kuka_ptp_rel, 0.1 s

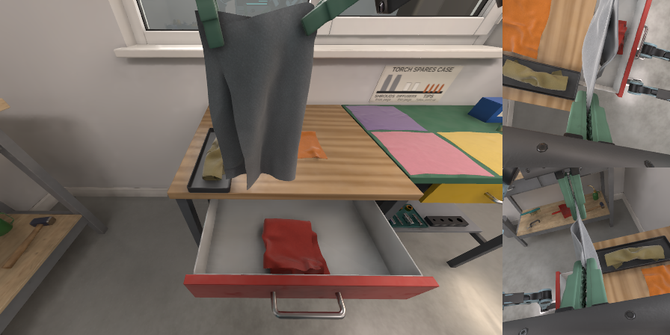R joints 147 37 -71 81 135 -76 147, 542 -78 1138, 2 83 -56, 100 -2 1, 4. L joints 162 10 -84 55 120 -111 146, 543 49 1122, 0 -17 -99, -100 1 0, 3. Torso joints 241. Base. Head 0 42. Camera 247 1 1147, 74 0 -67, 0 -100 0

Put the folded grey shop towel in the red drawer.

R: GRIP(0.0)
L: PTP_REL {A1 0.01, A2 -0.05, A3 0.00, A4 -0.04, A5 0.00, A6 -0.01, A7 0.00}
L: GRIP(0.0)
SET_base({forward -5.8, left 10.1, turn_left -0.02})
